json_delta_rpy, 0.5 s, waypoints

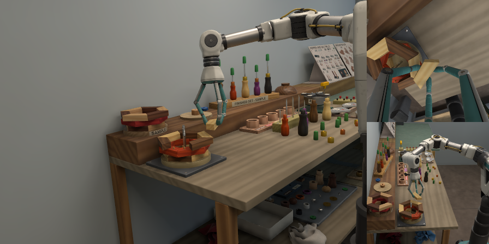R 562 -137 134, -9 13 -99, -93 -37 4, 35, tips 0 -30 199, 17 13 198, -16 13 198. Base. Camera -88 833 403, 62 -75 -22, -78 -62 -7

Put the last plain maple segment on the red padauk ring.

{"arm": {"position": {"x": 12.0, "y": 119.1, "z": 13.2}, "rotation": {"roll": 0.3, "pitch": -0.1, "yaw": -62.7}, "grip": 0.11, "thumb": {"thumb_x": 0.0, "thumb_y": 9.7, "thumb_z": -2.0}, "index": {"index_x": -2.0, "index_y": -7.0, "index_z": -1.0}, "middle": {"middle_x": 2.0, "middle_y": -8.0, "middle_z": -1.0}}}
